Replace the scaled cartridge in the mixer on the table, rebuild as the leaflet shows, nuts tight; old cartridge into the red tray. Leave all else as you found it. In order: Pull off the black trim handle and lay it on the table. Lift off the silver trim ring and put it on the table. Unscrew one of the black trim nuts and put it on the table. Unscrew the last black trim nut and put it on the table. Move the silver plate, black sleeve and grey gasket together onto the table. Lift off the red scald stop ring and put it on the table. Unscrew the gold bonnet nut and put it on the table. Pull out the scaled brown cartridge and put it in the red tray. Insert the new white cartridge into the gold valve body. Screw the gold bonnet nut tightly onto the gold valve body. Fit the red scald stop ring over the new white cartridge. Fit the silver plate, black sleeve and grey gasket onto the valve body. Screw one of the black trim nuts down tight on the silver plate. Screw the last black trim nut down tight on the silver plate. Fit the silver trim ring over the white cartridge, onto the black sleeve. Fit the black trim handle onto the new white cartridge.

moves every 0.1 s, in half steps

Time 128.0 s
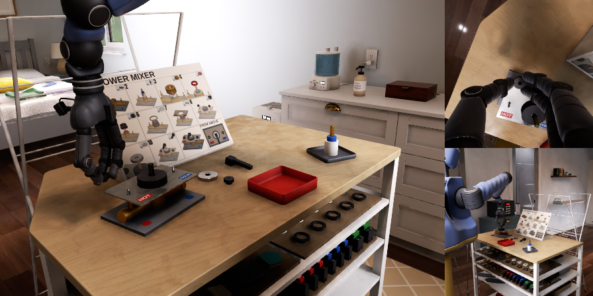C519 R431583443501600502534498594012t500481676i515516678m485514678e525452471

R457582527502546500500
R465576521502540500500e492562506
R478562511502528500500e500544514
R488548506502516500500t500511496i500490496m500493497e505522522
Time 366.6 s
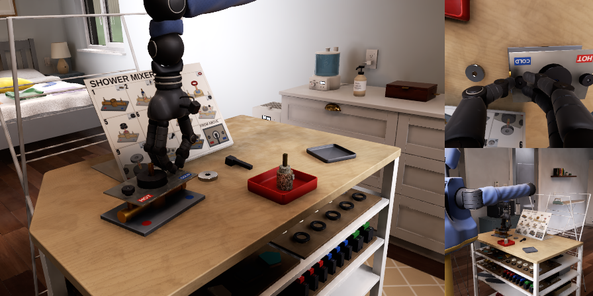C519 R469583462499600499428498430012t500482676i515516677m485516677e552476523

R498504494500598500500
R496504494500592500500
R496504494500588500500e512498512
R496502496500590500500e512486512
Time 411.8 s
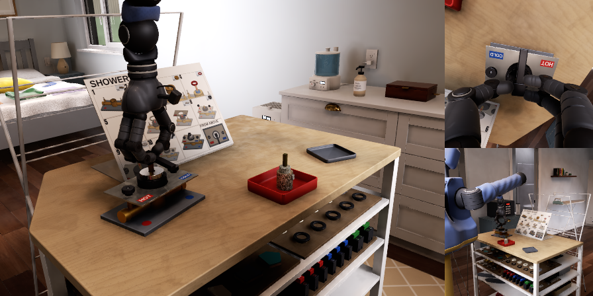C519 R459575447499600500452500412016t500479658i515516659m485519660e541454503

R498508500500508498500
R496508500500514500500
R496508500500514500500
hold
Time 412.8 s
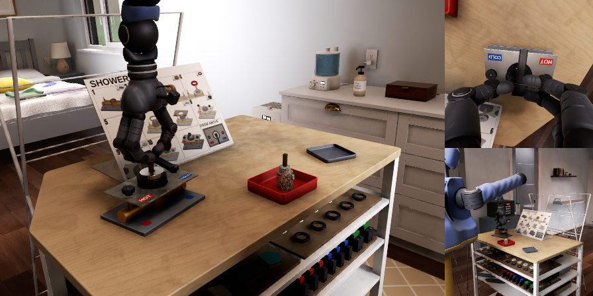C519 R459575447500600500445500416016t500479658i515516659m485519660e541455504

R494504500
R494502502
hold
R498502500
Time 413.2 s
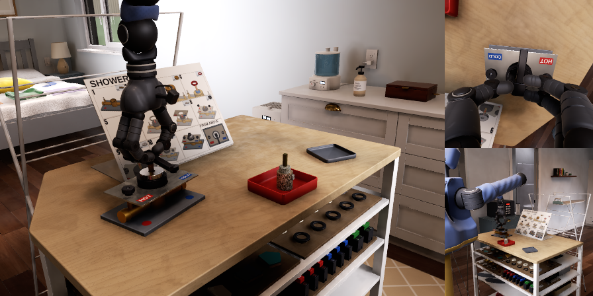C519 R458574447500600500445500417016t500479658i515516659m485519660e541455504

R500502500
hold
R498504500
R496508500
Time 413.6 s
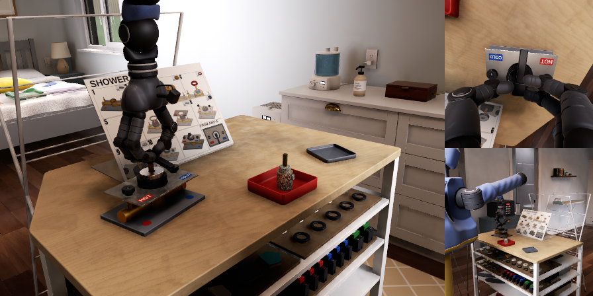C519 R459574447500600500445500417016t500479658i515516659m485519660e541455504

hold
R496508500
R496510498
R494508498
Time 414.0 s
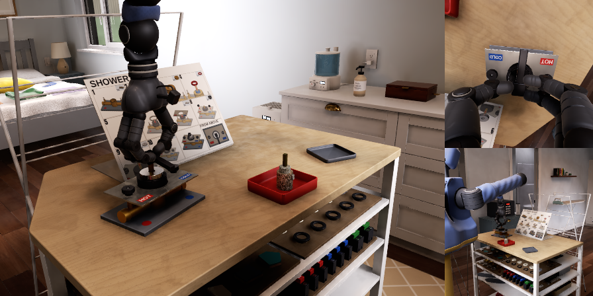C519 R459575447500600500445500417016t500479658i515516659m485519660e541455504

hold
R498504498
hold
R496504496
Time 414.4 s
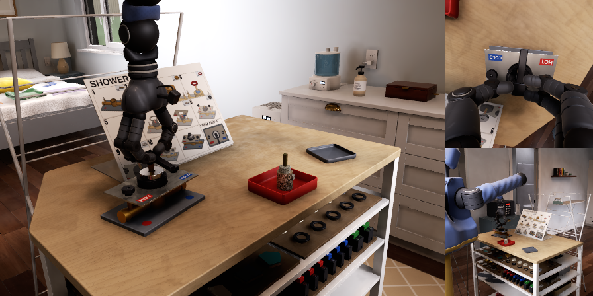C519 R459575447500600500445500417016t500479658i515516659m485519660e541455504

R494502494
R496502496
R496504500
R496506500
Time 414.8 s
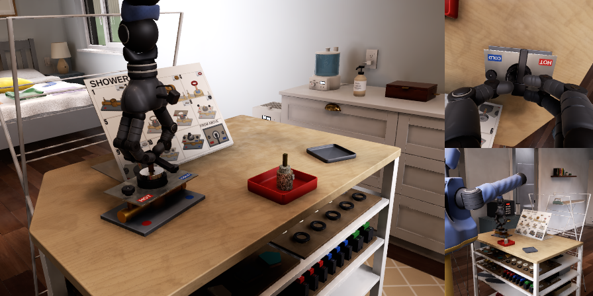C519 R459574446500600500445500417016t500479658i515516659m485519660e541455504

R496508500
R496508500
R496510500
hold
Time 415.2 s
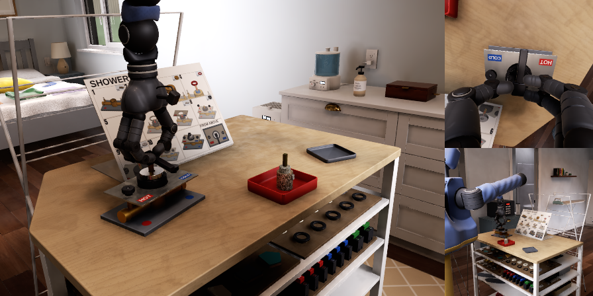C519 R459575446500600500445500417016t500479658i515516659m485519660e541455504

R496506498i500495498
R494504500
R494506500
hold
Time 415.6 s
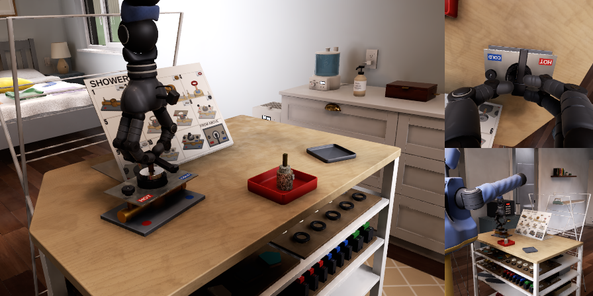C519 R459575446500600500445500417016t500479658i515516659m485519660e541455504

R496508500
R496510500
hold
R494508500
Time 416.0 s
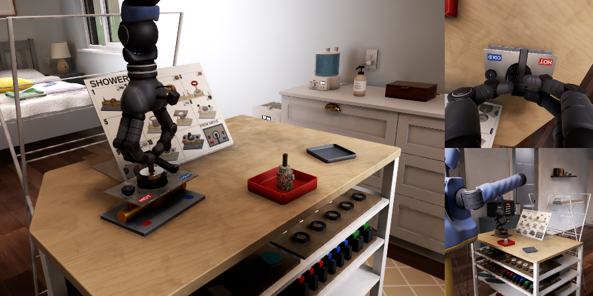C519 R459575446500600500445500417016t500479658i515516659m485519660e541455504

R492506500
hold
R494504502
R494502502
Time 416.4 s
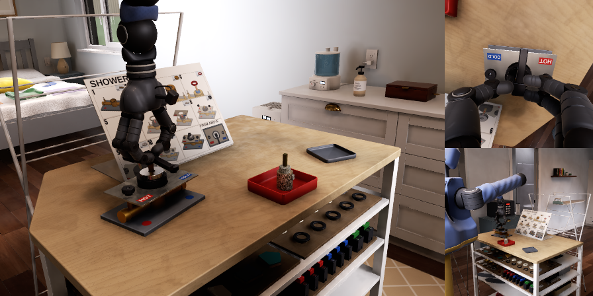C519 R458575447500600500445500417016t500479658i515516659m485519660e540455504

hold
R498502502
R500502502
R498504502
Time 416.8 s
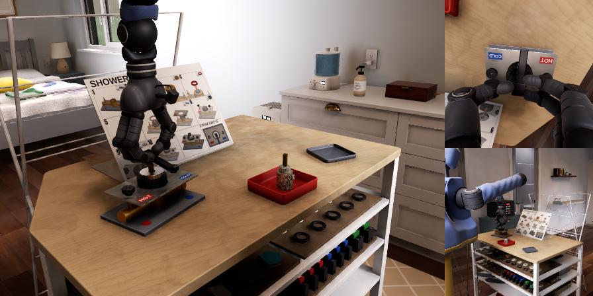C519 R458574447500600500445500417016t500479658i515516659m485519660e541455504

R496506500
R496508500
R496510498
hold
